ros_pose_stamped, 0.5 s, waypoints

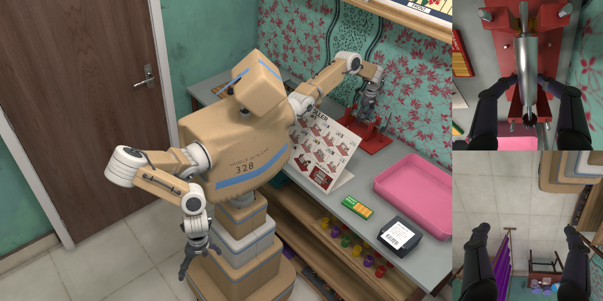R 274 -382 229, 0 0 -100, 0 100 0, 126, tips 0 -74 146, 0 74 147. L 35 778 109, 1 -1 -100, 2 100 -1, 26, tips 0 22 145, 0 -21 146. Base. Camera 836 -679 1345, -58 42 -69, 60 80 -2
right_pose: {position: {x: 0.2737, y: -0.3823, z: 0.2290}, orientation: {x: 0.000, y: -1.000, z: 0.000, w: 0.001}}
right_gripper: {position: 0.1261}
right_thumb: {thumb_x: 0.0000, thumb_y: -0.0744, thumb_z: 0.1461}
right_index: {index_x: 0.0000, index_y: 0.0736, index_z: 0.1467}
left_pose: {position: {x: 0.0353, y: 0.7782, z: 0.1093}, orientation: {x: 0.009, y: 1.000, z: -0.003, w: 0.005}}
left_gripper: {position: 0.0264}
left_thumb: {thumb_x: 0.0000, thumb_y: 0.0219, thumb_z: 0.1450}
left_index: {index_x: 0.0000, index_y: -0.0211, index_z: 0.1457}
base: {forward: 0.0000, left: 0.0000, turn_left: 0.000}

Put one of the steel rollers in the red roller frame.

right_pose: {position: {x: 0.2737, y: -0.3828, z: 0.2288}, orientation: {x: 0.000, y: -1.000, z: 0.000, w: 0.001}}
left_pose: {position: {x: 0.0356, y: 0.7778, z: 0.0894}, orientation: {x: 0.009, y: 1.000, z: -0.001, w: 0.005}}
left_gripper: {position: 0.0116}
left_thumb: {thumb_x: 0.0000, thumb_y: -0.0121, thumb_z: 0.1265}
left_index: {index_x: 0.0000, index_y: 0.0251, index_z: 0.1158}
base: {forward: 0.0002, left: 0.0000, turn_left: 0.000}
